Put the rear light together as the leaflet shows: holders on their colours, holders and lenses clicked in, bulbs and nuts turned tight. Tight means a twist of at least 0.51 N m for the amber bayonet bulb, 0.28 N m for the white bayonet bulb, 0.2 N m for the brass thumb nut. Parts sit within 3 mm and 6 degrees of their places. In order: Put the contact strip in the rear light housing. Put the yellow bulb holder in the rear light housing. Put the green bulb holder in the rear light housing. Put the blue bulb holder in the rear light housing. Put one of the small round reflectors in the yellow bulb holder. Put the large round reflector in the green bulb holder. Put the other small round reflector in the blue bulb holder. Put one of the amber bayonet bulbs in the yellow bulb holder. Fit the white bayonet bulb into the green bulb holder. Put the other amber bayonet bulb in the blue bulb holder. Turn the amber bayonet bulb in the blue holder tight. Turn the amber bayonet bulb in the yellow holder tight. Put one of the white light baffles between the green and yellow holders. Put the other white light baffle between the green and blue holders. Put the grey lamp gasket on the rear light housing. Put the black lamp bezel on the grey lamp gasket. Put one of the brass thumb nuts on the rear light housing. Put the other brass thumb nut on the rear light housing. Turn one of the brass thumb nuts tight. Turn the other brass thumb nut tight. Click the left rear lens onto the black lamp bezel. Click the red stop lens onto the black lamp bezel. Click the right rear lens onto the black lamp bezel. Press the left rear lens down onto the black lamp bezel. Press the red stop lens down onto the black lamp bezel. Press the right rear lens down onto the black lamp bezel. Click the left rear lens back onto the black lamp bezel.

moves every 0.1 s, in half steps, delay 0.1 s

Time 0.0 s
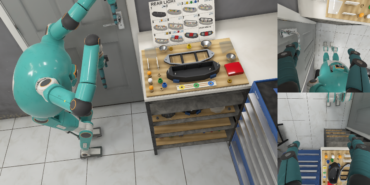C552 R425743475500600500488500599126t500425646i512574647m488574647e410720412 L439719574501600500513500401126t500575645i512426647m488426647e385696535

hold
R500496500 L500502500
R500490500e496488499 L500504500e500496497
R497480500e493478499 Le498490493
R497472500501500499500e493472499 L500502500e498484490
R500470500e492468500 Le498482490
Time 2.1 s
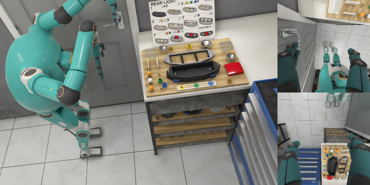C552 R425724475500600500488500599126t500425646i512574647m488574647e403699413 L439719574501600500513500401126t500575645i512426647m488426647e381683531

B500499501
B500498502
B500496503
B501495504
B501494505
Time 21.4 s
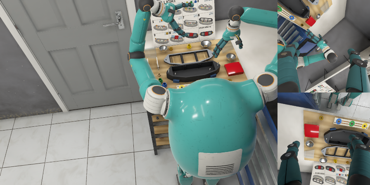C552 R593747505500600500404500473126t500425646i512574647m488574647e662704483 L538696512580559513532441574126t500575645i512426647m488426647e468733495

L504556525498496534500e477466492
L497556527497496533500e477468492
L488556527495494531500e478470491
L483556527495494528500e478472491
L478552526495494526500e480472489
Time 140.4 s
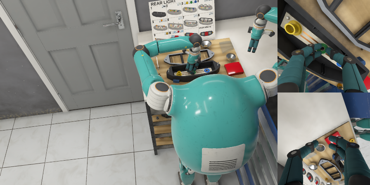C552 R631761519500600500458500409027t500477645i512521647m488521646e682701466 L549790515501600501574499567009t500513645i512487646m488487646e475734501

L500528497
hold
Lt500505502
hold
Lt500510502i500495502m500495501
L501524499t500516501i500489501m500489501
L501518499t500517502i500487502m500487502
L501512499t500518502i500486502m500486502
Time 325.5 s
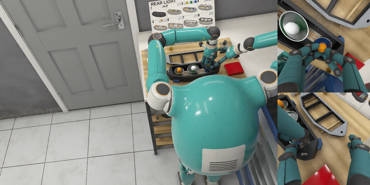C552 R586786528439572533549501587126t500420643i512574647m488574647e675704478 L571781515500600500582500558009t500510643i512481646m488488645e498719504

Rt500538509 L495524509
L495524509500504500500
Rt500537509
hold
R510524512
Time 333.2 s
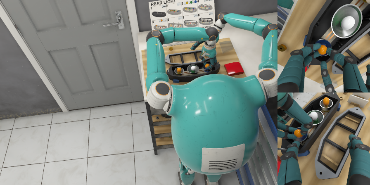C552 R566782537448575458437500578126t500425645i512574647m488574647e643725505 L569782516501600502433499575012t500514644i512485646m488485646e496714503

L499514499
L499516499
hold
hold
hold
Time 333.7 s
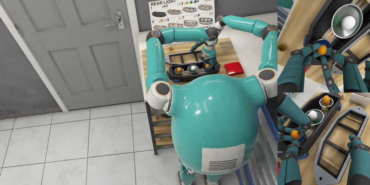C552 R565784536448575458437500578126t500425645i512574647m488574647e642726505 L569782516501600502433499575012t500514644i512484646m488485646e496714503

hold
hold
R502496504
hold
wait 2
R500504503501500501500 L500516500
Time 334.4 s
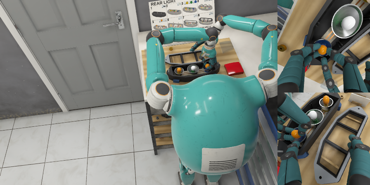C552 R565783536448574458438500578126t500425645i512574647m488574647e642726505 L569782516501600502433499575012t500514644i512484646m488485646e496715503

R500506503 L500518500
R499508501 L500520500
R497508500
R497506500
R497506500
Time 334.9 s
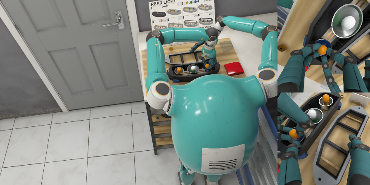C552 R564785536448574459437500578126t500424645i512574647m488574647e642727505 L569782516501600502433499575012t500514644i512484646m488485646e496715503

R497508500
R497510500
Rt500502501
hold
Rt500504502
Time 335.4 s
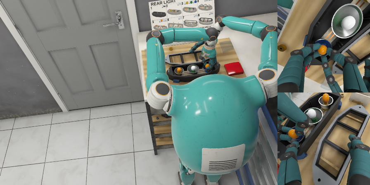C552 R564786536448574458437501578126t500423644i512574647m488574647e641728506 L569782516501600502433499575012t500514644i512484646m488485646e496715503

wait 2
Rt500505502
hold
Rt500505502
Rt500505502
hold
Rt500505502
Rt500506502
R496510499 L499522501
R494512497 L500524500
R493514499
R493516496
R493518496t500507503
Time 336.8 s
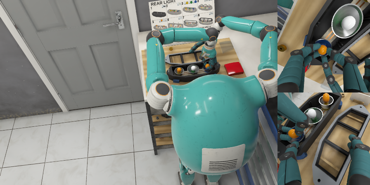C552 R564786536449574457437501577126t500423644i512574647m488574647e640728506 L569782516501600502433499575012t500514644i512484646m488485646e496715503

R493520496t500508504
Rt500509504
Rt500510504
Rt500511504
hold
Rt500512505
hold
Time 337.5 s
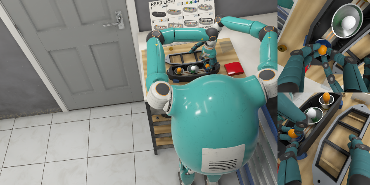C552 R564786536450574456436503577126t500423645i512574647m488574647e639728506 L569783516501600502434499575012t500514644i512484646m488485646e496715503

Rt500513505
hold
Rt500513505
Rt500514505
hold
Rt500514505
R493520496t500515505
R491522495
L500526500
R490522496t500515505
Rt500515505
Rt500516505
hold
L499524501499512501500
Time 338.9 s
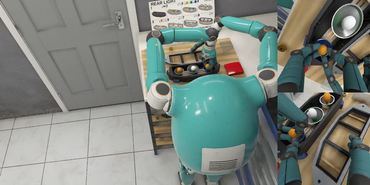C552 R564786536451574455436504576126t500424645i512574647m488574647e639728506 L569783516501600502433499575012t500514644i512485646m488485645e496715503

R489520498t500516505 L499524501499524501500
L499524501499530501500
R487520499t500517506 L500524500499532501500
L500524500500532500500
R487520499t500518506 L500524500499532499500
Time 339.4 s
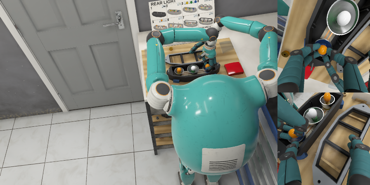C552 R564786536451574455435504576126t500423644i512574647m488574647e639729506 L569783516501600502449499586012t500514643i512484646m488485645e496715503

Rt500520507 L500524500497534500500
L500524500499534501500
Rt500521507 L500524500499534501500
L500524500500534500500
Rt500521507 L499524501500534500500
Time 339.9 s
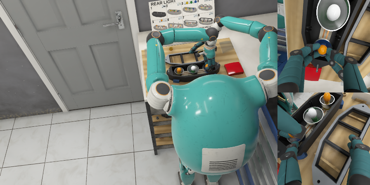C552 R564786536451574455435503576126t500423645i512574647m488574647e638729506 L570783516501600502475499597012t500514643i512483646m488486645e496716503

L499524501499534501500
Rt500522507 L499524501499534501500
Rt500522506 L499524501500532500500
L497524500500522500500
hold
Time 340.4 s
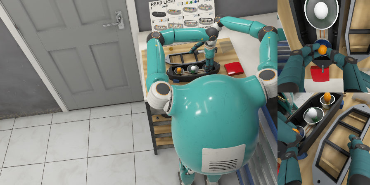C552 R564786536451574455435504576126t500423645i512574647m488574647e638729506 L570783516501600501502499600012t500513643i512483646m488486645e496717504

Rt500522506
Rt500523506
hold
hold
hold
